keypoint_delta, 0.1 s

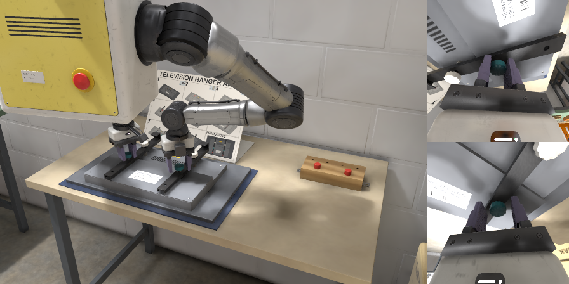R -117 636 1099, 0 100 0, 96 0 28, 48. L -299 638 1184, 0 100 0, -81 0 -58, 27. Base. Camera 1531, -1 45 89, 100 1 0

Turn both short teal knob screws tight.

R501502500499501500500501500 L500501500523500516478500484 B500500500
